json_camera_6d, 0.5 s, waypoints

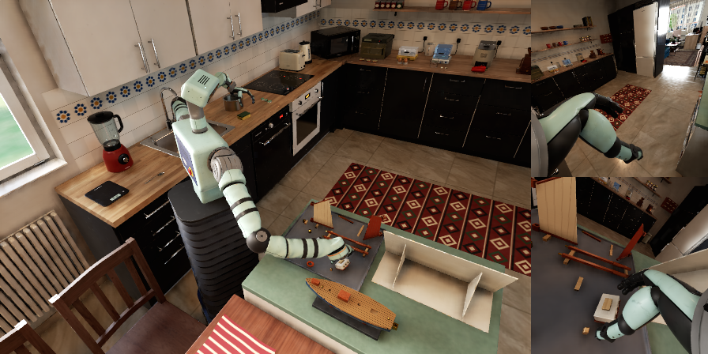R 317 342 1342, -10 68 73, 85 -33 42, 68, tips 13 -1 104, 18 80 105, 4 79 105. L -106 -435 1862, 33 94 6, -88 33 -35, 62, tips 13 -2 105, 20 -77 106, 5 -77 106. Base. Camera 1164, -7 -81 -58
{"right": {"position": [0.317, 0.342, 1.342], "rotation": [-0.526, -0.657, 0.540, 0.845, -0.332, 0.419], "gripper": 0.068, "thumb": [0.013, -0.001, 0.104], "index": [0.018, 0.080, 0.105], "middle": [0.004, 0.079, 0.105]}, "left": {"position": [-0.106, -0.435, 1.862], "rotation": [0.347, -0.062, -0.936, -0.876, 0.334, -0.347], "gripper": 0.062, "thumb": [0.013, -0.002, 0.105], "index": [0.020, -0.077, 0.106], "middle": [0.005, -0.077, 0.106]}, "base": [0.000, 0.000, 0.000]}

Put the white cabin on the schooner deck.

{"right": {"position": [0.346, 0.342, 1.341], "rotation": [-0.667, -0.623, 0.408, 0.729, -0.432, 0.532], "gripper": 0.068, "thumb": [0.013, -0.001, 0.104], "index": [0.018, 0.080, 0.105], "middle": [0.004, 0.079, 0.105]}, "left": {"position": [-0.106, -0.435, 1.862], "rotation": [0.347, -0.062, -0.936, -0.876, 0.334, -0.347], "gripper": 0.063, "thumb": [0.013, -0.002, 0.105], "index": [0.020, -0.077, 0.106], "middle": [0.005, -0.077, 0.106]}, "base": [0.000, 0.000, 0.000]}
